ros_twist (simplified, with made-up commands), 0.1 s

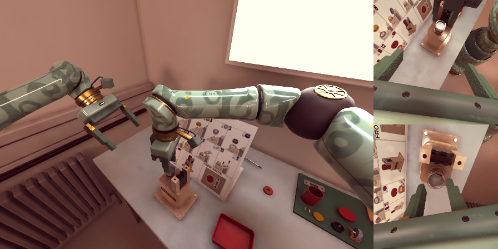R 454 66 183, 0 0 -100, -97 23 0, 36. L 505 209 261, -19 -62 -76, -96 29 0, 110. Base. Camera 172 3 543, 81 3 -59, 3 -100 0

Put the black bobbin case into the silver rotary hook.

right_twist: {linear: {x: -0.034, y: -0.194, z: 0.087}, angular: {x: 0.00, y: 0.00, z: 0.00}}
right_gripper: {position: 0.036}
left_twist: {linear: {x: 0.000, y: 0.000, z: 0.000}, angular: {x: 0.00, y: 0.00, z: 0.00}}
left_gripper: {position: 0.110}
cmd_vel: {linear: {x: 0.000, y: 0.000}, angular: {z: 0.00}}
